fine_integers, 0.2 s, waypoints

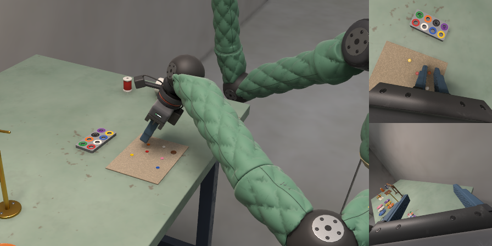R 540 -686 367, 98 -9 -18, -12 -98 -16, 110. L 707 -320 32, 33 -29 -90, -66 -75 0, 18. Camera 1101 670 683, -39 -77 -50, -90 42 5
54028,-68553,36692,-23628,3058,-19775,11000,70698,-32024,3209,27217,-10297,6359,1757

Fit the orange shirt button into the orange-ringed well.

54034,-68570,36682,-23622,3051,-19793,11000,70659,-32054,2638,27218,-10299,6363,1757
